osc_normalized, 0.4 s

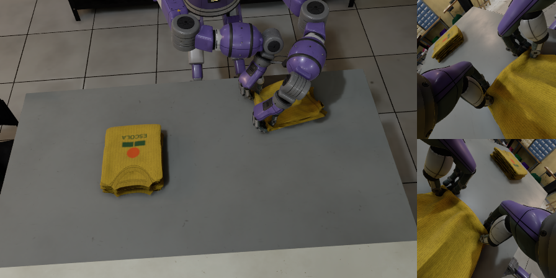R 488 97 17, -6 13 -99, 42 -90 -14, 11, tips 15 32 125, 21 59 126, 4 56 126, -13 52 122. L 626 120 19, 2 14 -99, 9 99 14, 13, tips 15 -29 125, 21 -57 127, 4 -56 126, -13 -54 122. Base. Camera 1510 -94 1237, -57 1 -82, 9 99 -6

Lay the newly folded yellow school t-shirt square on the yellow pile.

[-0.004, 0.018, -0.003, 0.000, 0.000, 0.000, 1.00, 0.003, 0.016, 0.000, 0.001, -0.043, -0.001, -0.001, -0.037, -0.001, 0.000, -0.011, 0.000, 0.000, 0.018, 0.000, 0.000, 0.000, 0.000, 1.00, 0.000, 0.000, 0.000, 0.002, 0.033, -0.007, 0.000, 0.032, 0.003, 0.000, 0.022, 0.001, 0.000, 0.000, 0.000]
